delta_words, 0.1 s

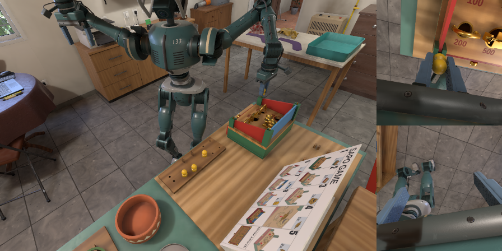R -500 267 876, 0 100 0, -95 0 30, 110. L 342 544 812, 0 100 0, -74 0 -68, 21. Base. Camera 712, -4 68 73, 100 7 0

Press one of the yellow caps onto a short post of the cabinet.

R right 0 L up 1 tipaway 0 close 21 B500500500
